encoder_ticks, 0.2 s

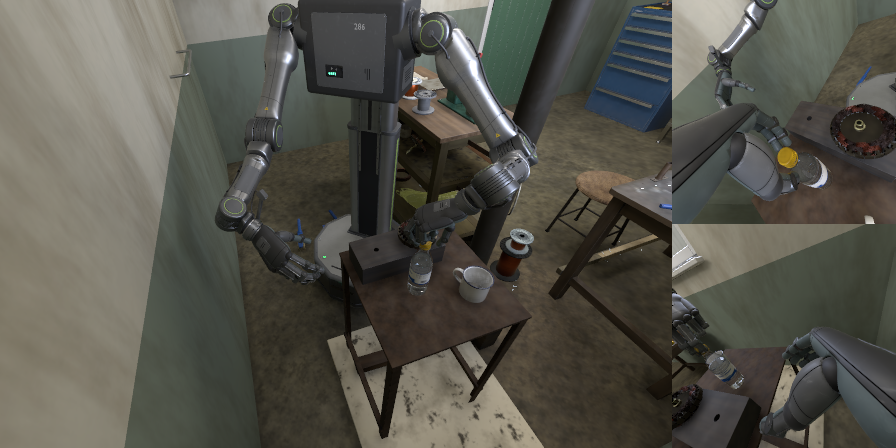R joints 55 -5 33 62 -74 -20, 685 134 914, -58 53 -62, 70 71 -6, 100, tips 18 -3 148, 25 115 150, 5 115 149, -15 116 145, -32 113 127. L joints 14 46 100 81 -93 -60, 518 416 933, -1 1 -100, -20 98 1, 43, tips 18 -25 148, 28 -86 150, 7 -86 149, -12 -49 75, -26 -47 68. Torso joints 825. Camera 1166 494 1561, -65 -37 -67, -45 89 -5
2669,1988,2419,2756,1206,1819,100,18,-3,148,25,115,150,5,115,149,-15,116,145,-32,113,127,2206,2568,3184,2974,988,1370,43,18,-25,148,28,-86,150,7,-86,149,-12,-49,75,-26,-47,68,825

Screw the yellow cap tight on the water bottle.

2670,1988,2416,2757,1207,1818,100,18,-4,149,25,115,150,5,115,149,-15,115,145,-33,116,126,2130,2595,3293,2868,1156,1667,43,18,-25,148,28,-86,150,7,-86,149,-12,-49,76,-25,-47,70,825
